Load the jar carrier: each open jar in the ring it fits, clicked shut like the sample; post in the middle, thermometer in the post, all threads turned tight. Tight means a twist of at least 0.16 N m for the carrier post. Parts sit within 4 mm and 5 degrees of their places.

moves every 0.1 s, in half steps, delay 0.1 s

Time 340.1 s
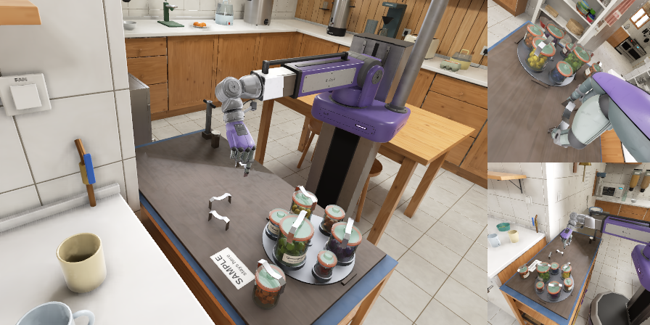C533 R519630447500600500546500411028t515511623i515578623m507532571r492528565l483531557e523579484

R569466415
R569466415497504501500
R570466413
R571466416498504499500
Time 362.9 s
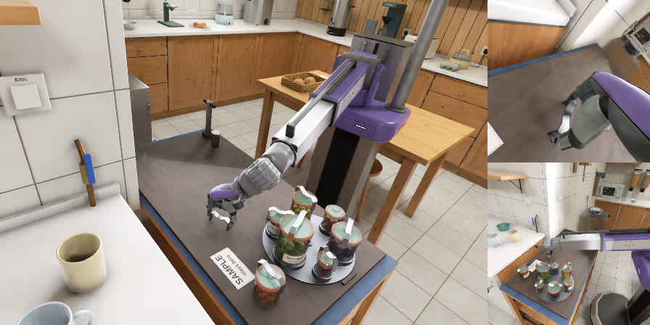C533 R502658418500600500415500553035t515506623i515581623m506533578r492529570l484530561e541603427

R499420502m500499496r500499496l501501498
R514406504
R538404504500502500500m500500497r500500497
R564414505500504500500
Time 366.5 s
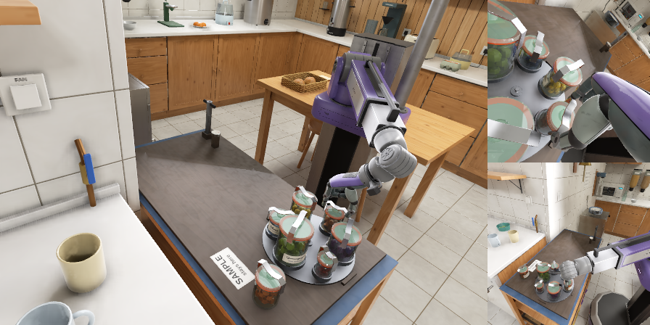C533 R587643421505600497422506563035t515507623i515582623m507532570r492529565l484531557e611588433

R499480502
R499486502
R499494502
hold
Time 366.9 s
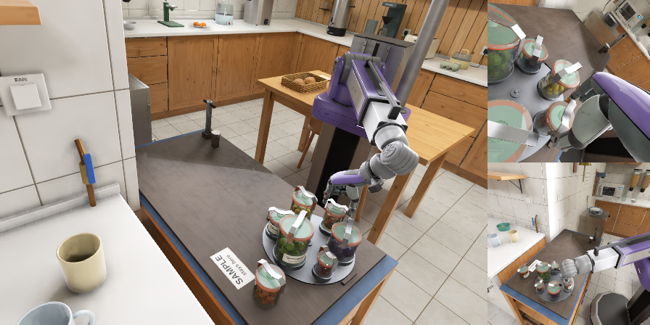C533 R586640421505600497422505563035t515507623i515582623m507532570r492529565l484531557e611586433

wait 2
R499504502
R501512503
R501510503
hold
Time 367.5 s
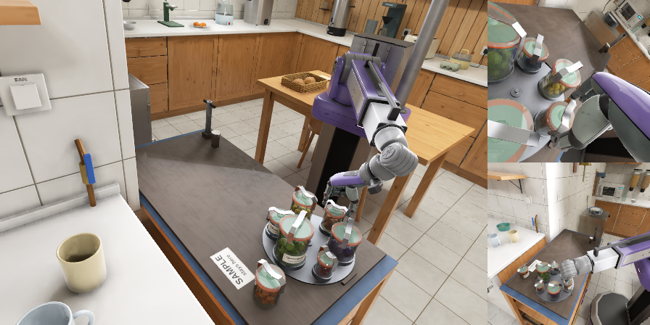C533 R587642421505600497422505563035t515507623i515582623m507532570r492529565l484531557e611587433

R499494502
hold
hold
hold
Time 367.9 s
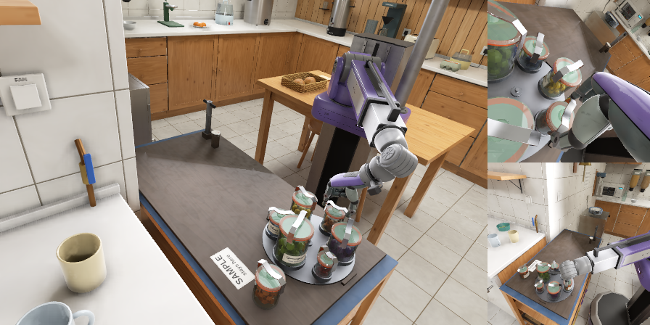C533 R587642421505600497422505563035t515507623i515582623m507532570r492529565l484531557e611587433

Rt501517498i501484499r500500499l500501500
Rt501500500i500501500r500499500l500500499
Rt500499500r499500500l500500501
Rr500501500l500500501
R499496502t499499500i500499500r500501500
R499494502i501500500
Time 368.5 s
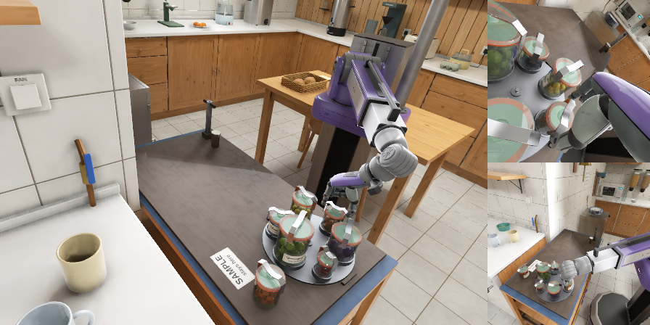C533 R587642421505600497422505563038t515505623i515585623m507532570r492529566l483531557e611587433

R499476502t500496499i500504499m500500501
R499452502t500496500i500508499m500501508r500500505l500499505
R497422503t500497500m500501511r499501507l499500509
R493400506500498500500m499503512r499501505l499500506
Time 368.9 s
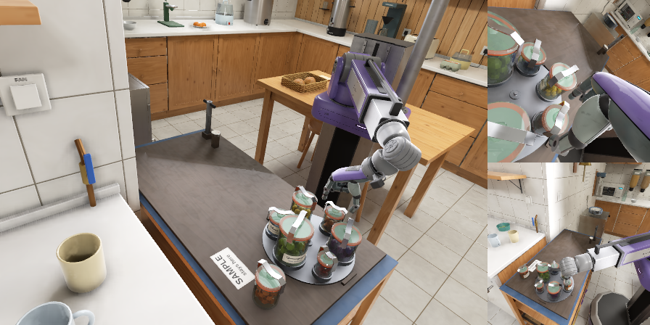C533 R587635421505600497422505563045t515501622i515590622m507533574r492529568l483531559e611583433

R487388509500496500500t500501500m499503509r499501503l500500505
R479384512500496500500m500503506r500501503l500501506
R468388518502494501500r500501503
R456396524502490501500m500501502r500501503l500502505
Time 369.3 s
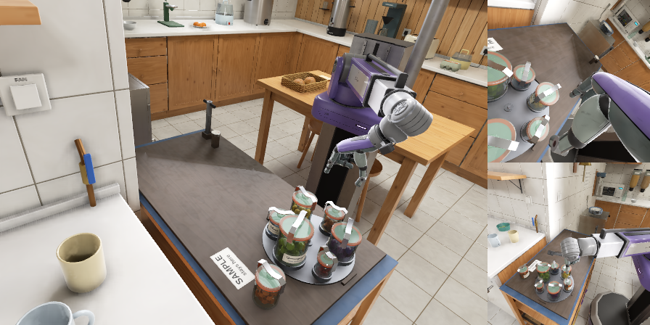C533 R583612423505600497421506561048t515502622i515593622m506536585r492530575l482531567e609565435

R440406532499486502500r500501503l500501502
R425418541499482502500l500501502
R410440549501478503500
R404460553502476501500
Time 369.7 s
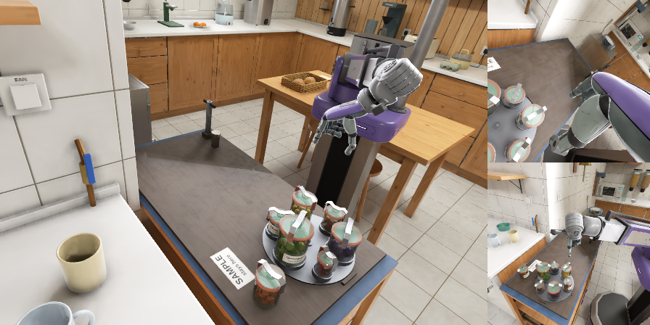C533 R570593429505600498415505552048t515502622i515593622m506537586r492532578l482532570e600549442

R398474557501476503500
R395482558501476503500
R393486557501476503500
R392488559501474503500
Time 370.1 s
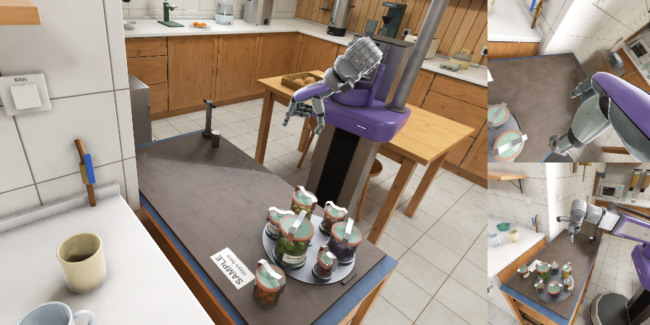C533 R549588441505600499407505536048t515502622i515593622m506537586r492532578l482532570e585544455

R395486562498474504500
R398486566498474504500
R402486572500474504500
R406486576500474504500
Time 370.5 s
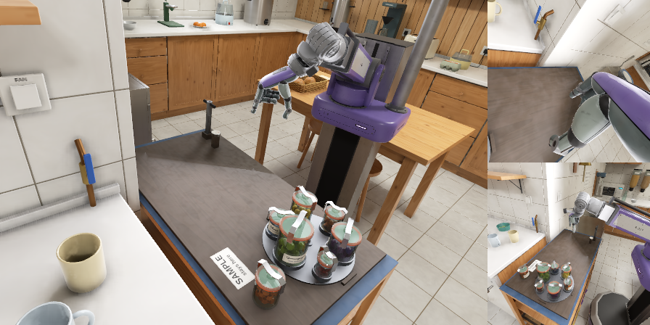C533 R528585453505600500402504518048t515502622i515593622m506537586r492532578l482532570e569542470

R412484583498474504500
R419484588499472502500
R424484595501472503500
R431486599500472504500
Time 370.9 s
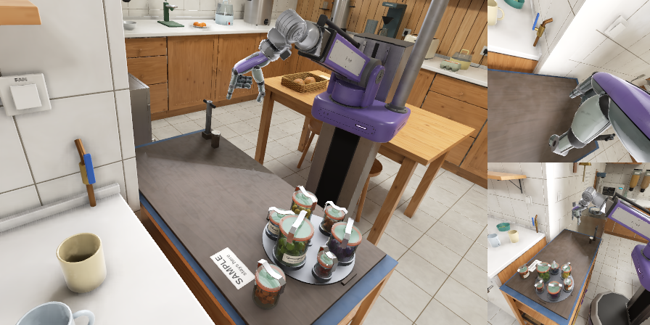C533 R510582470504600500400504498048t515502622i515593622m506537586r492532578l482532570e555540487

R439486602498474504500
R445484607499474502500
R453484608501474503500
R461486612501474503500
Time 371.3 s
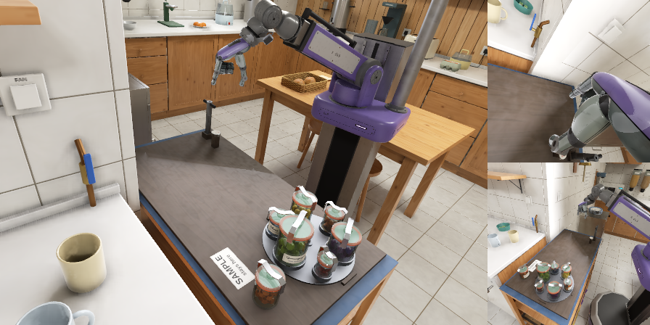C533 R498579492502600500402502479048t515502622i515593622m506537586r492532578l482532570e545538509

R466486614499474502500
R469486613499474502500
R471486614501476503500
R472488617502476501500
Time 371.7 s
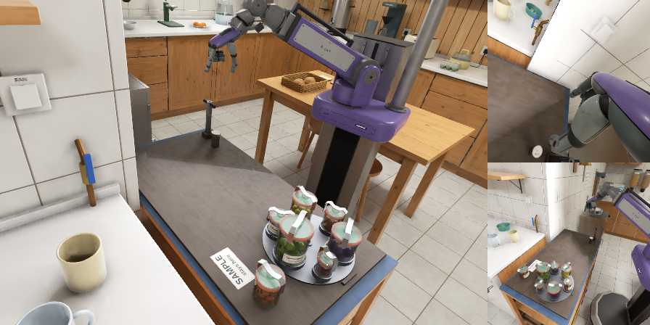C533 R490576515501600500408501460048t515502622i515593622m506537586r492532578l482532570e537536531

R473502613500476500500
R473520609500476500500
R476548597500478500500
R480572583502480501500
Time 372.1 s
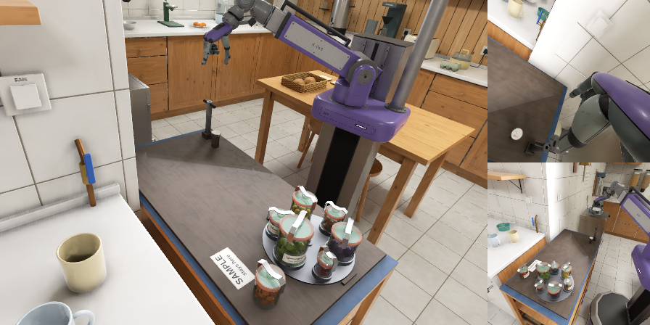C533 R484578539500600500417500445048t515502622i515593622m506537586r492532578l482532570e530536554

R485592561502486501500
R489604543502490501500
R492608527
R497600516500498500500
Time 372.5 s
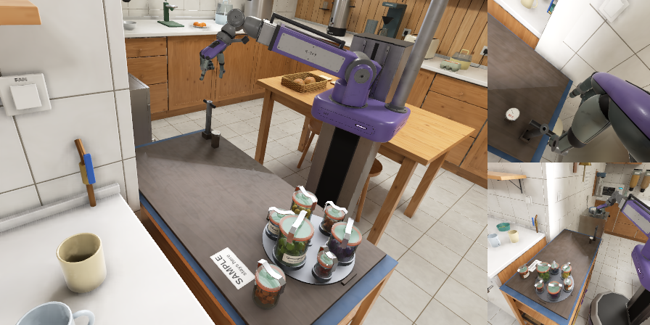C533 R481599551500600500423500437048t515502622i515593622m506537586r492532578l482532570e525551567

R499582506
R501554503
R502526501
hold
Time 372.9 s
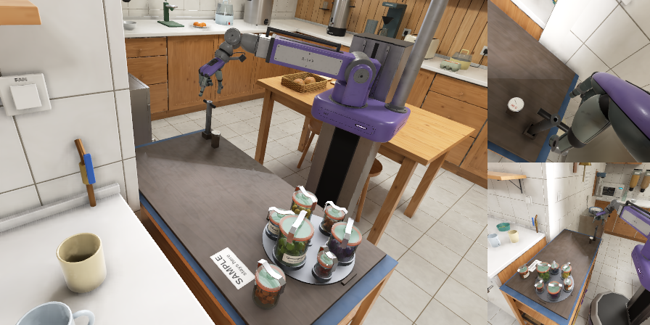C533 R481614552500600500423500436048t515502622i515593622m506537586r492532578l482532570e524565569

R501500498
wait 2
R500498500
hold
R501498498
hold
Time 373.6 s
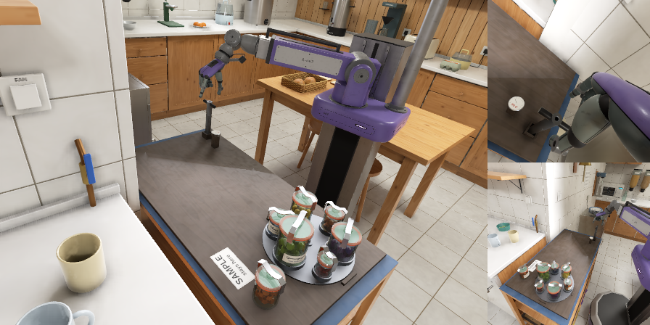C533 R481615552500600500423500436048t515502622i515593622m506537586r492532578l482532570e525566569

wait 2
Ri500501500m500500501
Rt500497500i502503500m499505509
Rt500493500i505507499m498521528
Rt500490500i506509498m499550535
Rt500491499i506508498m501560526
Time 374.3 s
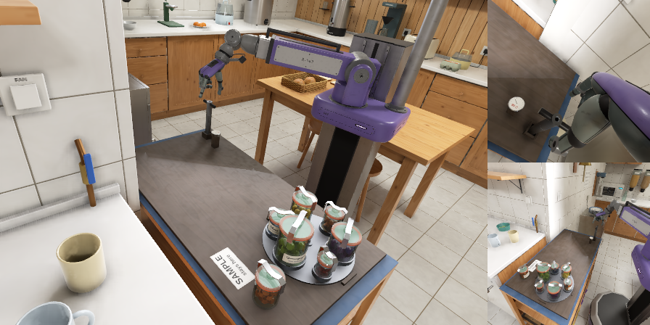C533 R481614552500600500423500436054t515499623i517596621m505542597r492532578l482532570e525566568

Rm502543510
Rm502526500
Ri501501500
hold
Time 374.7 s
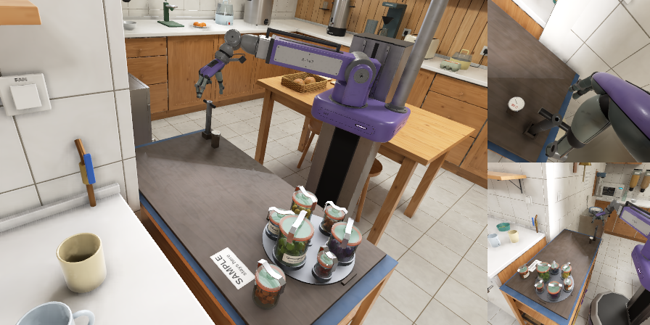C533 R481614552500600500423500436093t515491622i523603619m506599623r492532578l482532570e525566568

Rt500505500i501497501m500494500
Rt500508500i500494502m500489500
Rt500511500i500491503m500488500
Rt500511500i500490502m500489500
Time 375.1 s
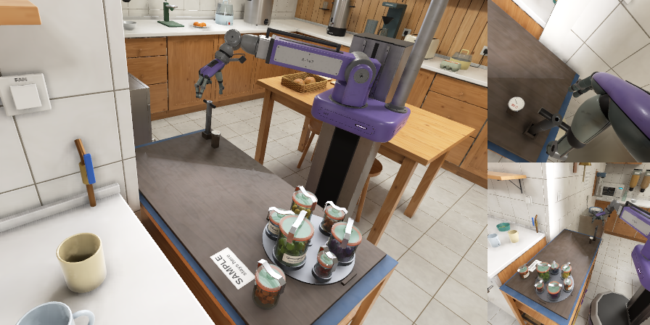C533 R481614552500600500423500436090t515495622i524601620m506599623r492532578l482532570e525566568

Rt500511500i500490502m500490500
Rt500511500i500490501m500489500
Rt500510500i500490501m500489500
Rt500507500i500489500m500488500
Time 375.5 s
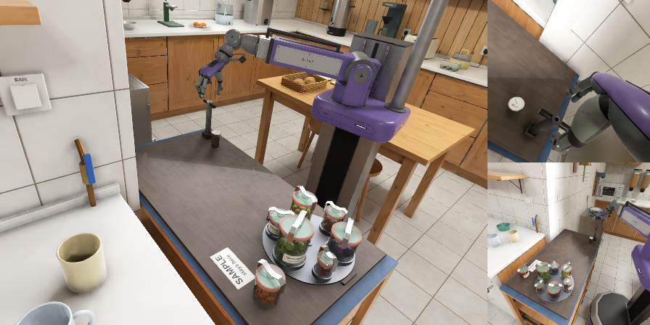C533 R481614552500600500423500436064t515508622i524589623m506585623r492532578l482532570e525566568

Rt500505500i500489500m500495500
Rt500505500i500496500m500495500
Rt500506500i500496500
Rt500498500
